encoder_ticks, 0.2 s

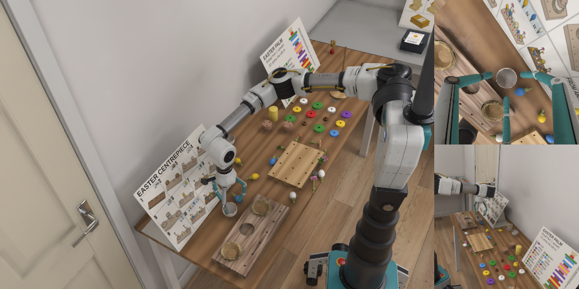R joints 77 18 -94 72 -100 78 -38, 562 17 70, 0 0 -100, 5 -100 0, 73, tips 0 -43 199, 37 22 199, -37 21 199. Torso joints 401. Base. Camera 242 959 1388, 24 -67 -70, -97 -24 -10
2929,2248,976,2863,912,2936,1621,73,0,-43,199,37,22,199,-37,21,199,401,0,0,2048

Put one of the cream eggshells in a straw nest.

2924,2246,974,2858,909,2930,1619,73,0,-43,199,37,22,199,-37,22,199,401,0,0,2048
